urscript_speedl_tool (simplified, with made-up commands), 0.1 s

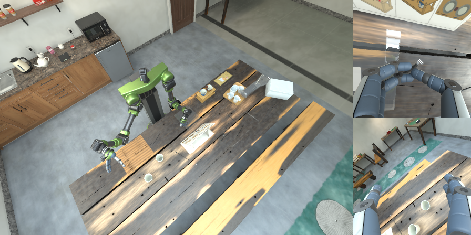R -548 1175 176, 37 51 -78, -91 37 -19, 126, tips 0 -75 146, 12 74 147, -12 74 147. L -21 1740 774, -2 98 -20, -74 -15 -66, 0, tips 0 6 130, 12 -9 132, -12 -3 130. Base. Camera 1850, -6 89 46, 100 6 0

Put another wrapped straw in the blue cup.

right: speedl(in_tool([0.000, 0.000, 0.000, 0.00, 0.00, 0.00]), a=5)
right: rq_move(0)
right: set_thumb([0.000, 0.000, 0.000])
right: set_index([0.000, 0.000, 0.000])
right: set_middle([0.000, 0.000, 0.000])
left: speedl(in_tool([0.076, -0.220, -0.156, -0.14, 0.48, -0.53]), a=5)
left: rq_move(255)
left: set_thumb([0.000, 0.000, 0.000])
left: set_index([0.000, 0.000, 0.000])
left: set_middle([0.000, 0.000, 0.000])
set_base([0.000, 0.000, 0.00])
